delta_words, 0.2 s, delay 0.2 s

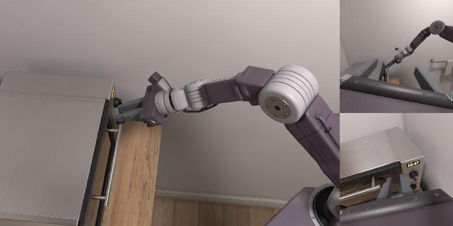R -111 879 573, -80 58 14, 17 0 98, 24. L -96 687 149, 18 7 98, 94 27 -20, 110. Camera 1983, 3 84 55, 100 -3 0

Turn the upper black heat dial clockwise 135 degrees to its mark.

R left 12 up 1 away 1 tipaway 0 L right 0 tipaway 0
